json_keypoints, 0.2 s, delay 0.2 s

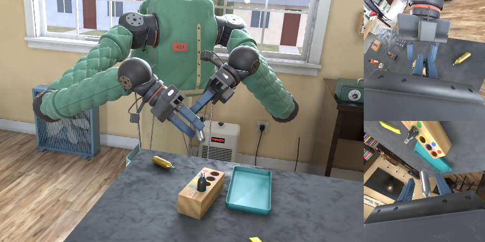R 914 -273 166, 47 65 -60, -77 -3 -64, 52. L 880 -265 207, 27 -79 -55, -76 18 -62, 8. Camera 1715 -620 516, -87 34 -35, 34 94 5
{"right": {"points": [857.5, -351.1, 238.2, 941.8, -272.2, 189.6, 886.5, -274.5, 143.4]}, "left": {"points": [847.7, -170.0, 272.5, 869.3, -262.4, 197.8, 890.7, -267.4, 215.4]}}

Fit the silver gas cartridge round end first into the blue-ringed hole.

{"right": {"points": [848.5, -404.2, 242.6, 933.4, -324.9, 195.7, 887.0, -339.5, 142.4]}, "left": {"points": [878.6, -163.6, 272.8, 896.7, -258.3, 200.7, 913.9, -260.5, 210.6]}}
